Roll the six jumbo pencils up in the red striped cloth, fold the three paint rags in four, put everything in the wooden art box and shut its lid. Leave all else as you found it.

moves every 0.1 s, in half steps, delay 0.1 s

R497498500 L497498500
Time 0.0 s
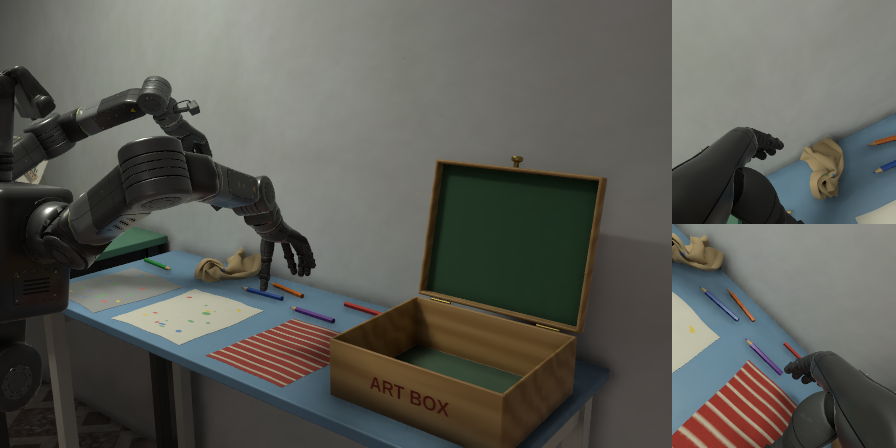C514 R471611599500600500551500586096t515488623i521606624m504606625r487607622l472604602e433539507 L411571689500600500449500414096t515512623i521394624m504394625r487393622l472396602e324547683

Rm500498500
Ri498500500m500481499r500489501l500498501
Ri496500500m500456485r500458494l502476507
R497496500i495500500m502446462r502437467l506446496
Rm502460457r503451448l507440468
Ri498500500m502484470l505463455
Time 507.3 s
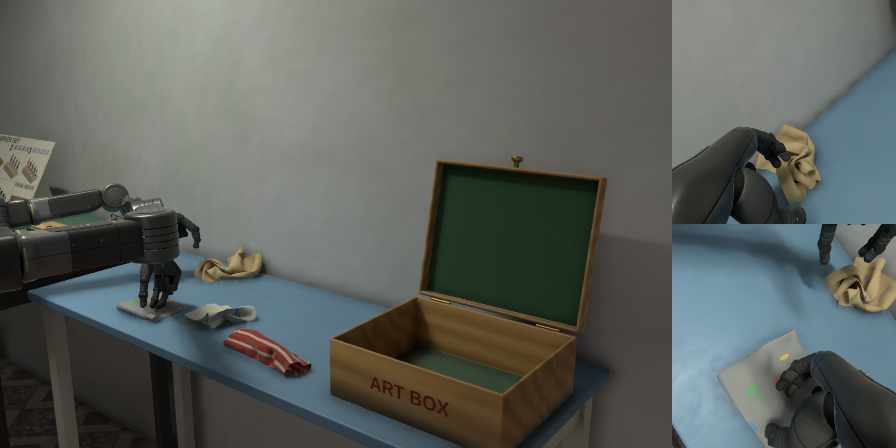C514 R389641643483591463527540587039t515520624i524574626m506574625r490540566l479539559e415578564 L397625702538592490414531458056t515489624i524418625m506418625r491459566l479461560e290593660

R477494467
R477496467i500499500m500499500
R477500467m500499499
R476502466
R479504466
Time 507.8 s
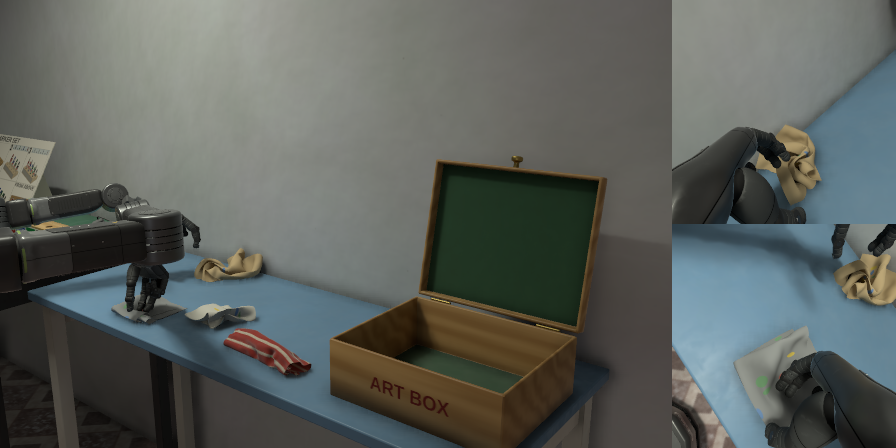C514 R382641634483591463527540587039t515520624i524574626m506574625r490540566l479539559e418578559 L397625702538592490415531458056t515489624i524418625m506418625r491459566l479461560e289593660

R481504466
R486504465
R487504464
R493504468
R498500468i500501499
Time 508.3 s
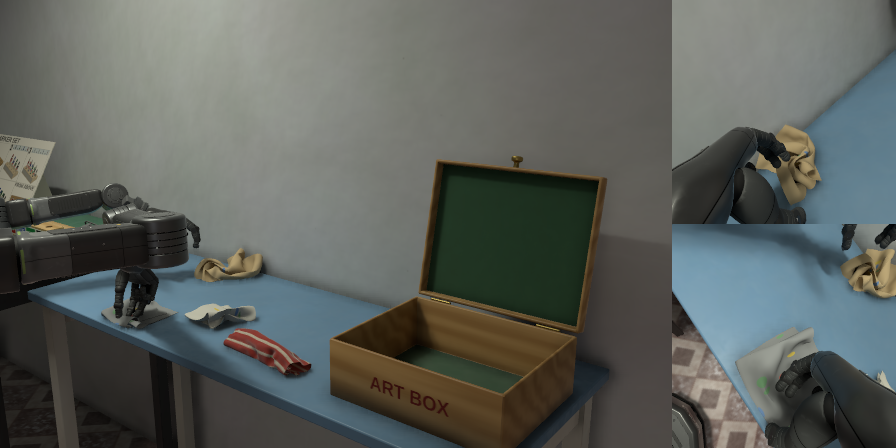C514 R379641626483592464527540588038t515520624i524573626m506573625r490540566l479539559e421578554 L397625702538592490415531458056t515489624i524418625m506418625r491459566l479461560e290593660

R505498471
R508496471
R512496473i500501500
R516498472m500501501
R519500472i500500501
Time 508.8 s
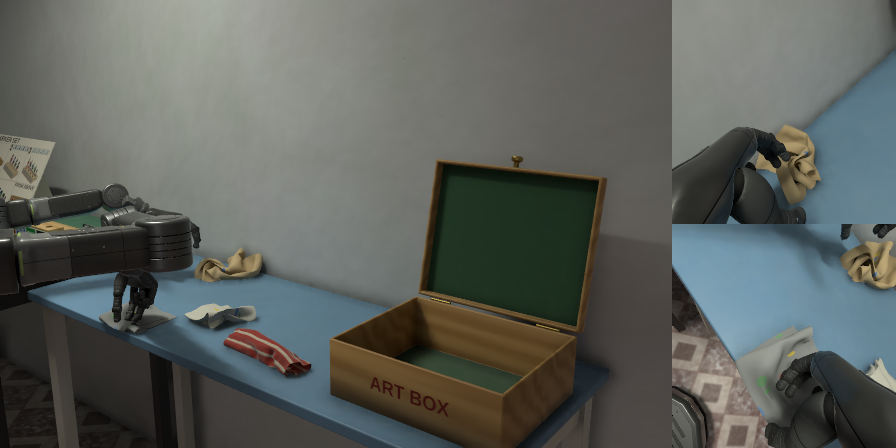C514 R382641620483591463527540587039t515520624i524574625m506574625r490540566l479539559e424578548 L397625702538592490414531458056t515489624i524418625m506418625r491459566l479461560e290593660

R523502472
R526502472
R529504472
R529502472m500501500
R529500472
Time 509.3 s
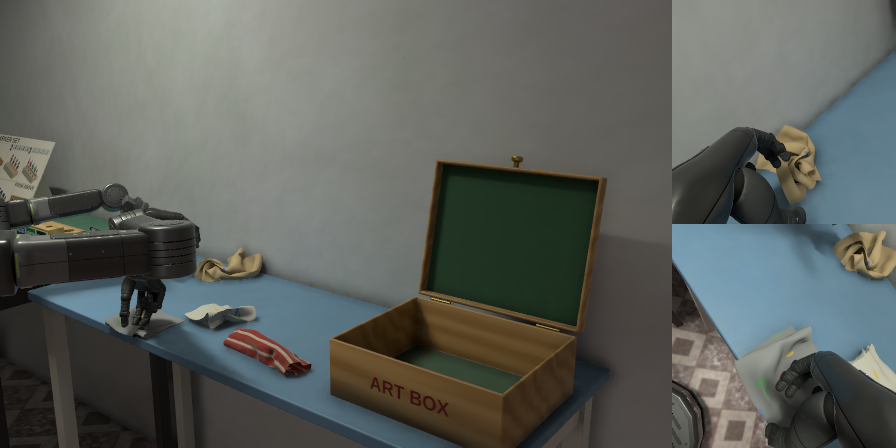C514 R387641614483591463527540587038t515520624i524572625m506573625r490540566l479539559e427578542 L397625702538592490415531458056t515489624i524418625m506418625r491459566l479461560e290593660

R529500472
R530500474i500502500
R529500475
R530500474m500502501
R529500472
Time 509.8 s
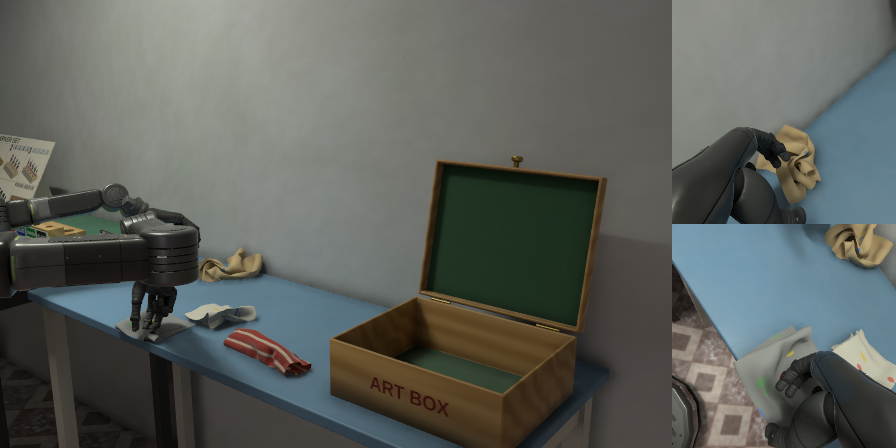C514 R396641607483591463527540587038t515520624i524573625m506573625r490540566l479539559e430579532 L397625702538592490414531458056t515489624i524418625m506418625r491459566l479461560e290593660

R529500472
R528500473m500502500
R528500473
R530500474
R530500474
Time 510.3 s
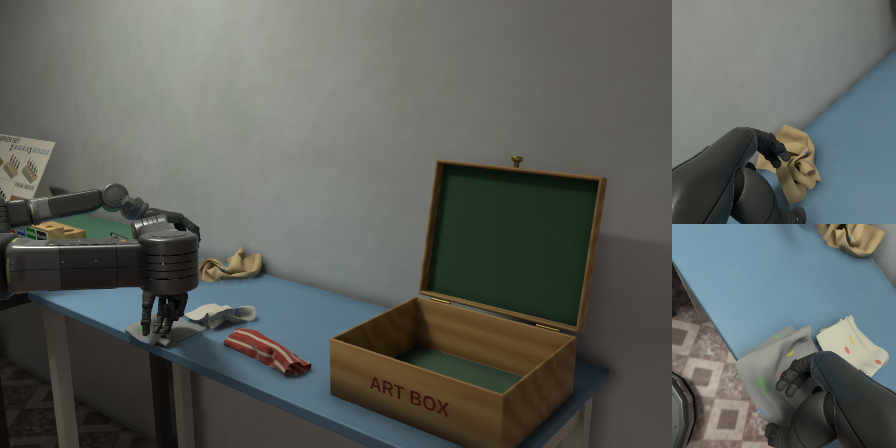C514 R402641602483591463527540587039t515520624i524573625m506574625r490540566l479539559e431579525 L397625702538592490414531458056t515489624i524418625m506418625r491459566l479461560e290593660

R530500474
R529498472
R528500473m500501501
R523500477i500501500
R519500482
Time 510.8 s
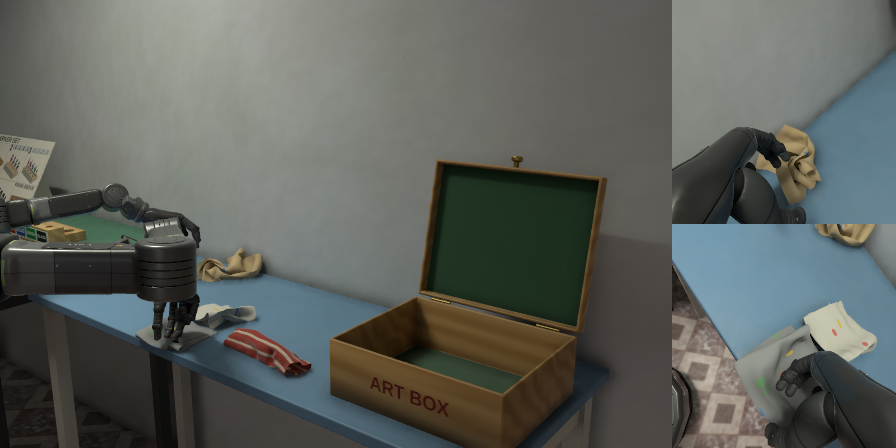C514 R410641596483591463527540587039t515520624i524574625m506574625r490540566l479539559e432579517 L398625702538592490414531458056t515489624i524418625m506418625r491459566l479461560e290593660

R515500486
R510500490m500501500
hold
hold
hold
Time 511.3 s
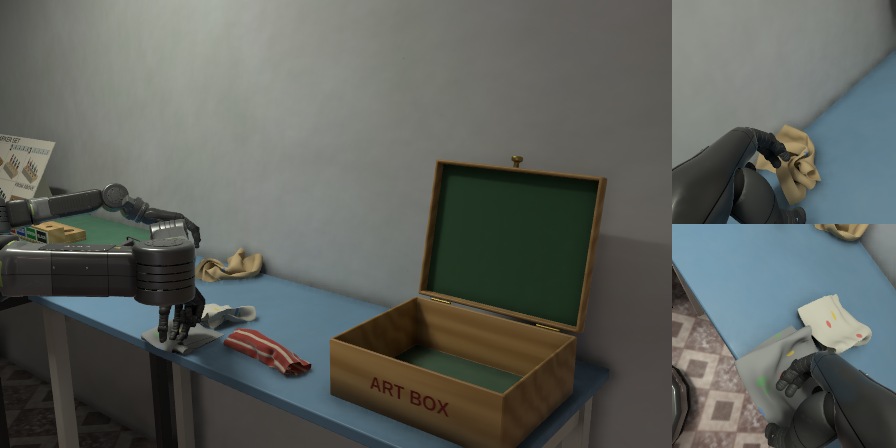C514 R412641593483591463527540587039t515520624i524574625m506574625r490540566l479539559e432579513 L397625702538592490414531458056t515489624i524418625m506418625r491459566l479461560e290593660

R497494500m499500501 L503500498504498499500
R497486500 L510502497507494499500
R497478500 L518506494513488500500
R500470500i500499500 L525508493517484499500
R501466502m501500499 L527510492519484498500
R500466503501502502500 L527510492518484496500
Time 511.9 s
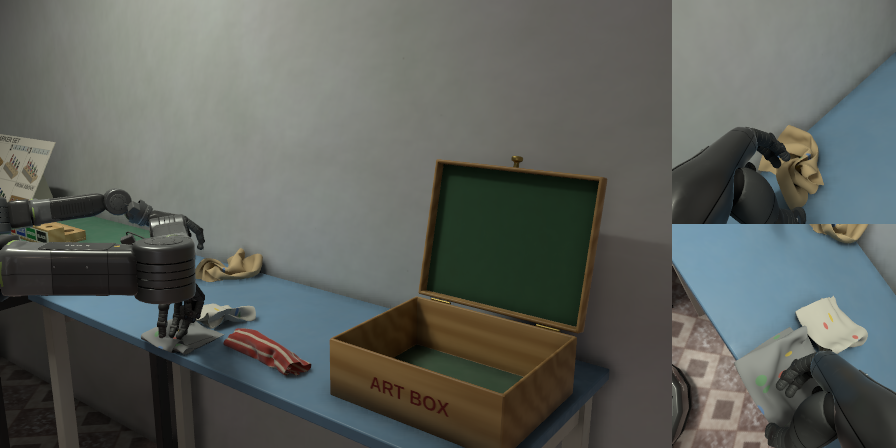C514 R413637593483591463527541587039t515520624i524574625m506574626r490540566l479539559e432577513 L402627701538592502418535454056t515489624i524418625m506418625r491459566l479461560e291592660

R502470503506504505500 L526510495519484498500
R506470505512506509500t500499500i500501500m500501500 L526512495520484497500
R509470505516506511500 L528512493520484497500e527514486
R508470507516506511500t500498500i500502500m500501500 L524514494518484496500e528518483
R509470508516508511500m500501500 L522516498512488499500
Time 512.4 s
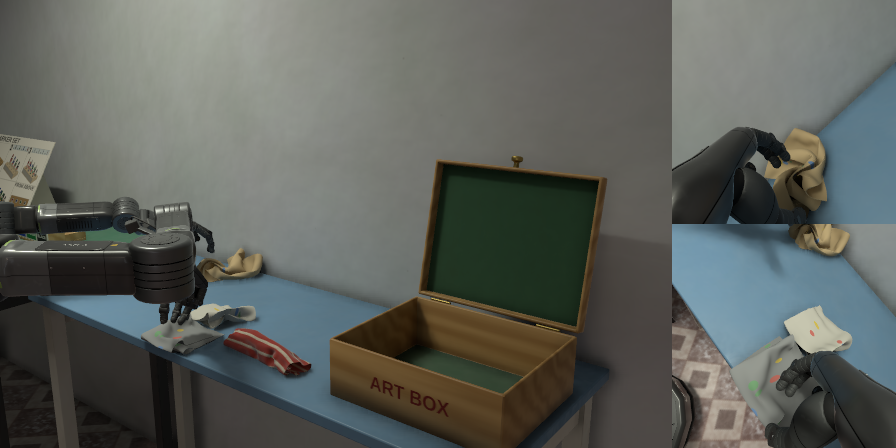C514 R414630595477592470528536589040t515520624i524574625m506574625r490540566l479539559e432577510 L408630701539590520425543450056t515489624i524418625m506418625r491459566l479461560e295594658

R509470508516508511500m500501500 L517520502507494499500
R509472508516508511500t500499500i500501500m500501500 L515524503
R509472508516506511500t500499500i500501500m500501500 L514526505
R508474507515506509500m500501500 L509524505
R506478505513506507500t500499500i500501500 L508520504
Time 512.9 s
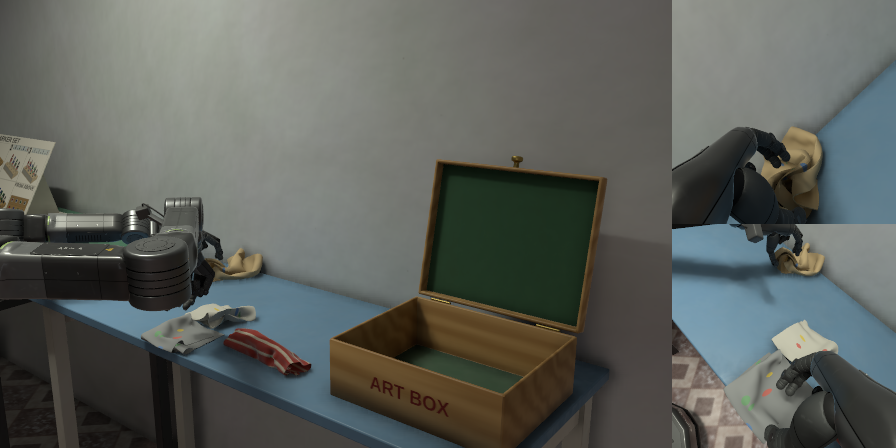C514 R416624598467593484531526591043t515518624i524576625m506576625r490540566l479539559e432577504 L414636702538588527428547449056t515489624i524418625m506418625r491459566l479461560e302597653

R504482505511504507500 L505516504
R501486504506502505500 L504510502
R500492503502502503500
L499500498
hold
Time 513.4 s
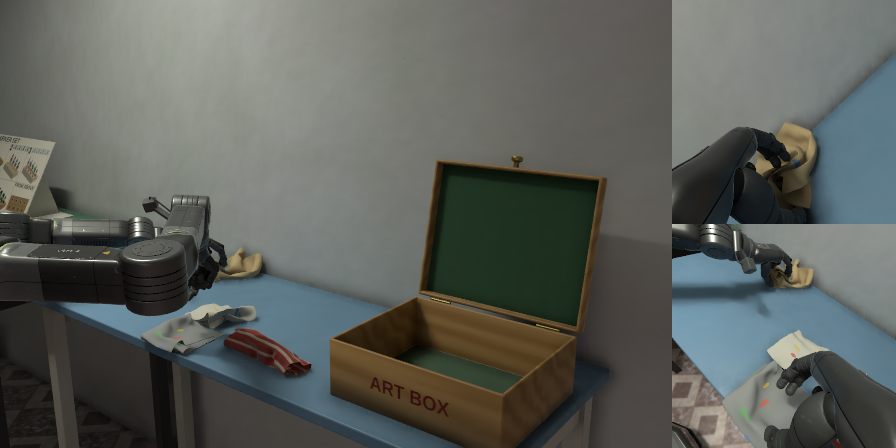C514 R418620599461592493533521592045t515517624i524577625m506577625r490540566l479539559e431577501 L416640703538588527428547449056t515489624i524418625m506418625r491459566l479461560e306599651

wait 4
R496498501 L496498501
hold
hold
Lt500500501
hold
hold
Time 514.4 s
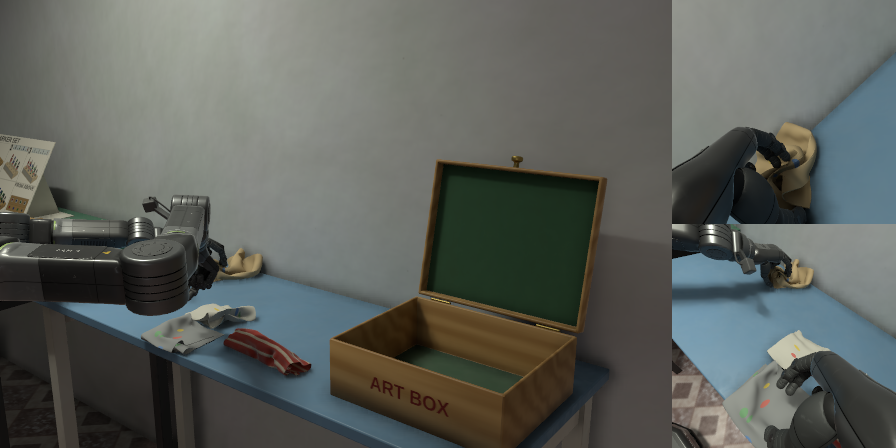C514 R417620599461592492533521592045t515517624i524577625m506577625r490540566l479539559e432577502 L416640703538588527428547449055t515488625i524418625m506418625r491459566l479461560e306599651

L497500500t500497500i500502500m500502500
L497502500t501489499i499506500m500506499r500500498l500500498
Lt501480497i499510499m500510498r500500497l501500497
L499502498t501478496i499512499m500511498
Lt501482495i499511498m500511498r499500497l501499497
L496500498t501488497i500510499m500510499r499500497
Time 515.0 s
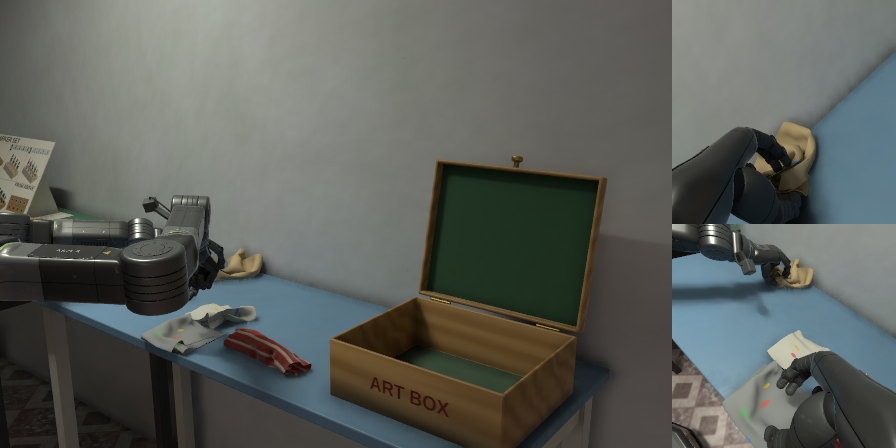C514 R417620599461592492533521592045t515517624i524577625m506577625r490540566l479539559e432577502 L416640703538588527428547449027t516470623i523428625m506428624r491459563l479461557e306599651

L496500498i500507499l500500498
Lt500496500i500506500m500505500r500500497l500500498
L497500500t499499501m500503500l500500498
L497500500t499499501i500503500m500503500r500499497l500499498
L497502500m500503500l500499498
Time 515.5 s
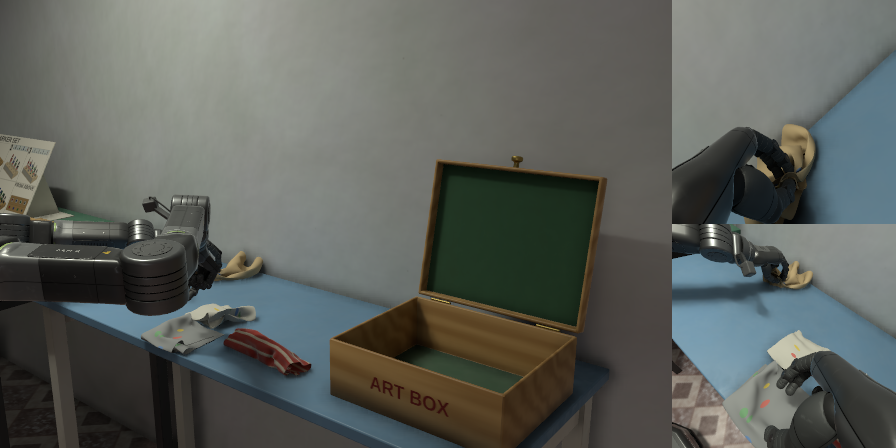C514 R417620599461592492533521592045t515517624i524577625m506577625r490540566l479539559e432577502 L416641703538588527428547449004t517458621i523439624m506439623r490460559l479460553e306599651

Lt500498500i500503500m500504500r500499498
L497500500t500496498i500505499m500504499r500499499l500499499
L496500498t500493498i500506499m500505499
L496502498t501490496i499507498m499506498r500499499
Lt501489496i499507498m499507498r500499499
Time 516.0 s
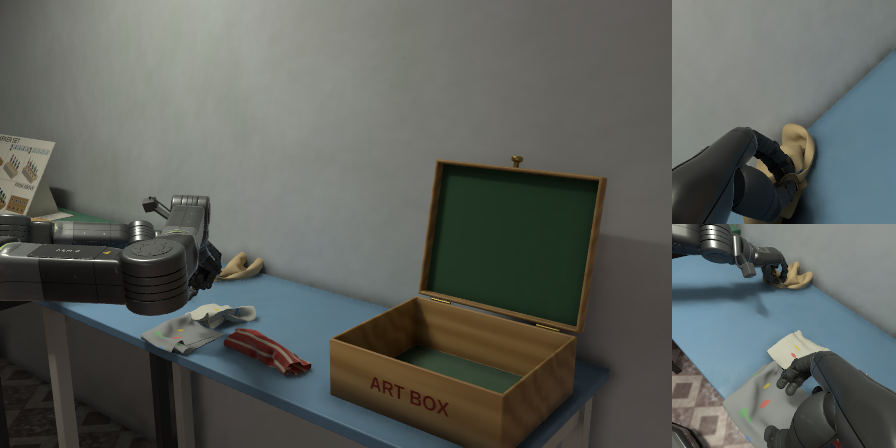C514 R417620599461592492533521592045t515517624i524577625m506577625r490540566l479539559e432577502 L416642703538588527428547449002t516459621i523441624m506441623r490458557l478459551e306600650

L497500500t501488495i499508497
L497500500m500507497
L497502500t501487495i499509497
hold
hold
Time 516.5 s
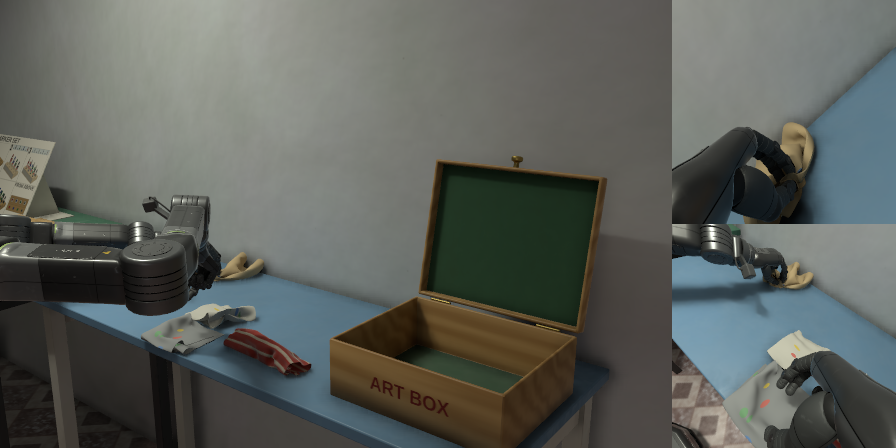C514 R417620599461592492533521592045t515517624i524577625m506577625r490540566l479539559e432577502 L416643703538588527428547449002t517458622i524441625m506442624r490457556l478459551e306600650

Lm499507497
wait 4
R497496502503502500500 L495488496
R498494504505502504500m500501500 L494478495
R499492508508504507500 L492462493
R500490510510506510500t500499500 L490452490m500508497
R499490511511506511500 L489446489
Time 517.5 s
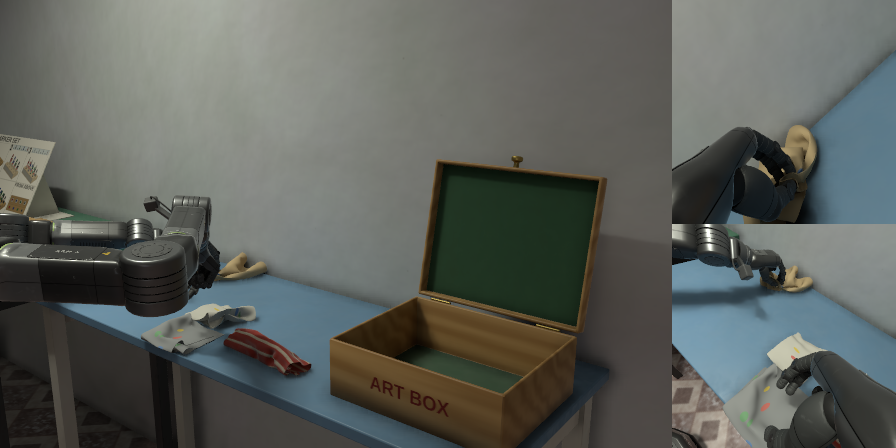C514 R417620600459591496534519592045t515517624i524577625m506577625r490540566l479539559e431578501 L415639702538588527428547449001t517459622i524442625m506443624r490457556l478459551e304599652

R500490510513506510500i500501500 L487448487e481478518
R501490512513506510500e499500493 L488448484i498509497e481476518
R501490512511506511500 L484450482t500486495e479478516
R500490513511506511500 L482452481e478482514
R499490511511506511500 L482452481499502498500i498510497e480482513
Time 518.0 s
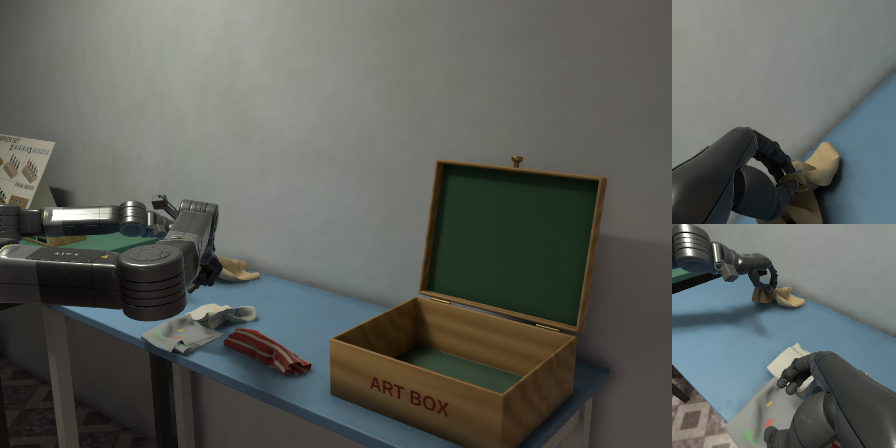C514 R418618604450587507537514592046t515516624i524578625m506577625r490540566l479539559e431578499 L412627699538588527428547449001t517459622i523442625m506443624r490457556l478459551e299594656

R499492511511508511500 L481456479m500508496
R500490513513508510500t500499500i500501500m500501500 L481452479t501485494
R499492511512506509500 L481452479500502500500m499509496
R500492510512506509500 L482452481i499511496
R499492511511506511500 L482452481500502500500
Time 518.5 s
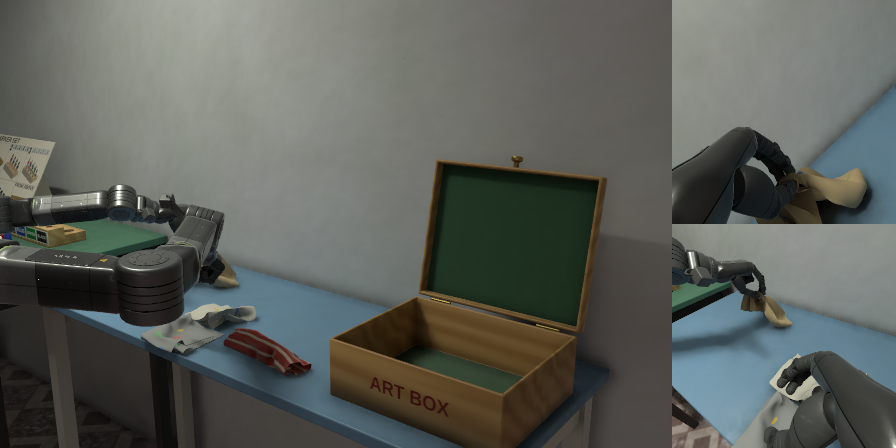C514 R418615607443580519541508591048t515516624i524578625m507578625r490540566l479539559e431580497 L408616694539588527427547450001t517459622i523442625m507443625r490457556l478459551e293590659

R500490513511506511500 L481452479
R500490513511506511500 L481454479500502500500
R500492513513506510500t500499500m500501500 L481454479
R500494513513506510500 L481452479e488472507
R498494514510506510500i500501500 L481452479498502501500
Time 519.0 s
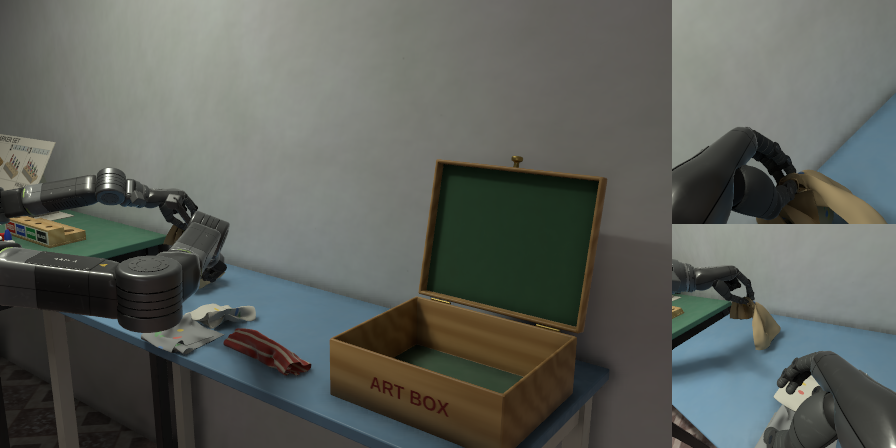C514 R418614611437571530546502589049t514515624i524578625m507579625r490540566l479539559e430583496 L404603688539588526427547451001t517459622i524442625m506443625r490457556l478459551e288584662

R497492515511506511500 L481452479
R497494515511506511500t501499500 L482454481
R498496517511506511500 L482452481499502498500
R498496517510506513500m500501500 L482452481
R496496518510506513500 L482452481500502500500
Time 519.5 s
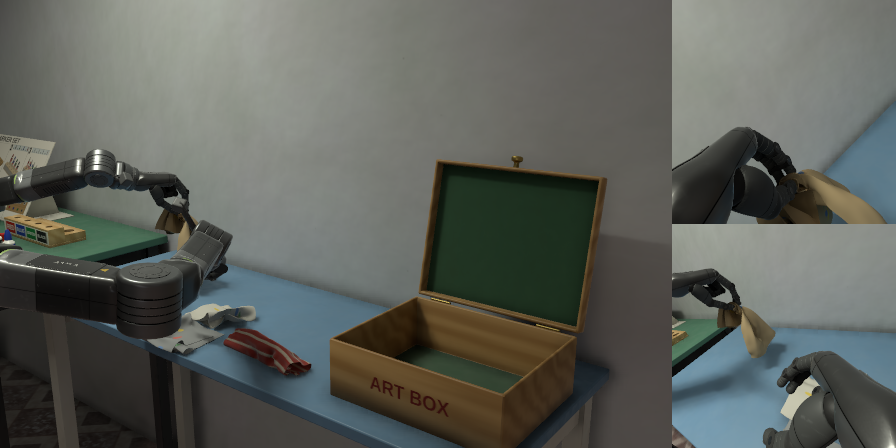C514 R418612616432561540550499587050t515514624i524579625m507579625r490540566l479539559e430586497 L400592683540588525426547452001t517459622i524442625m506443625r490457556l478459551e285579663

R496496518510506513500t500499500i500501500 L482452481500502500500
R496496518510506513500 L482452481500504500500
R498498520508504514500 L482452481
R496498521508504514500 L485452481e496470501
R496500521510506513500m500501500 L485452481500502500500
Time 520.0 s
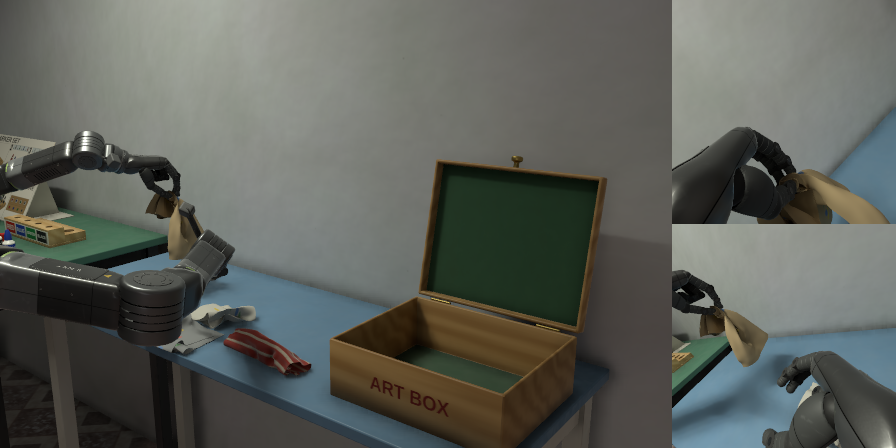C514 R418612621427549547554499584052t515514624i524580625m507580625r490540566l479539559e430590500 L397581678540588524425547453001t517459622i524442625m506443625r490457556l478459551e283573664

R496498521510506513500 L482450481
R496498521510506513500t500499500i500501500 L482450481500502500500
R494498522510504513500 L482450481500502500500
R496500521508506514500 L484452482500504500500
R496498521508506514500 L484452482
